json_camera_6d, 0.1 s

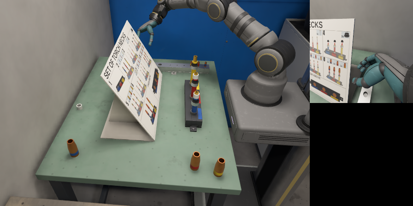R -43 -269 1069, 7 99 -9, -98 8 18, 27, tips 13 19 104, 20 59 105, 5 59 105. Base. Camera 627, 0 -77 -64
{"arm": {"position": [-0.043, -0.269, 1.069], "rotation": [-0.188, -0.077, -0.979, -0.980, 0.081, 0.182], "gripper": 0.027, "thumb": [0.013, 0.019, 0.104], "index": [0.020, 0.059, 0.105], "middle": [0.005, 0.059, 0.105]}, "base": [0.000, 0.000, 0.000]}

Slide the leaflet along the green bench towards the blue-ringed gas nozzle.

{"arm": {"position": [-0.043, -0.266, 1.066], "rotation": [-0.188, -0.077, -0.979, -0.980, 0.082, 0.182], "gripper": 0.027, "thumb": [0.013, 0.020, 0.105], "index": [0.020, 0.059, 0.105], "middle": [0.005, 0.059, 0.106]}, "base": [0.000, 0.000, 0.000]}
